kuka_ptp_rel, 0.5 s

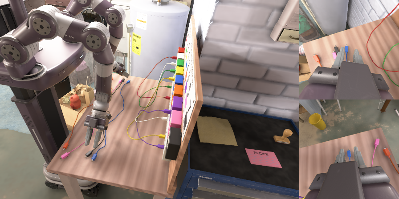R joints -12 53 39 94 100 -43 9, 324 -284 90, -4 -70 -71, -100 7 -1, 30. L joints 2 40 67 96 42 -60 21, 308 330 91, 38 60 -70, 84 -54 0, 30. Torso joints 842. Base. Camera 609 -734 769, -8 77 -63, 98 17 8

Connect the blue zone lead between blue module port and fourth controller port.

R: PTP_REL {A1 -0.21, A2 -0.83, A3 0.82, A4 0.72, A5 -0.82, A6 0.13, A7 1.44}
L: PTP_REL {A1 0.05, A2 -0.44, A3 0.67, A4 0.58, A5 -0.47, A6 -0.83, A7 0.85}
SET_base({forward 2.1, left 0.1, turn_left 0.00})
